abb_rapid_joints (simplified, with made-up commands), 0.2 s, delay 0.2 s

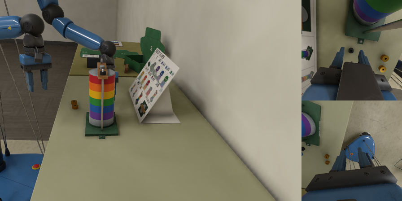R joints -18 -5 105 0 -100 -132, 389 -113 162, 0 0 -100, -50 -87 0, 38. L joints -2 16 60 13 -68 -61, 542 149 59, 13 -22 -97, -86 -51 0, 46. Torso joints 825. Base. Camera 1046 -815 513, -27 88 -38, 94 33 9
T_ROB_R: MoveAbsJ [-18.5,-4.9,105.3,-0.1,-100.4,-131.6], v10, fine, tool0;
T_ROB_R: g_MoveTo 37.8;
T_ROB_L: MoveAbsJ [-2.3,15.8,59.7,13.4,-67.6,-61.3], v10, fine, tool0;
T_ROB_L: g_MoveTo 45.7;
Set_torso [825.3];
Set_base [0.0,0.0,0.0];

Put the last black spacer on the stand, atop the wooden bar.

T_ROB_L: MoveAbsJ [-2.2,18.9,48.7,14.3,-60.0,-63.1], v300, fine, tool0;
Set_base [0.0,-0.1,0.0];
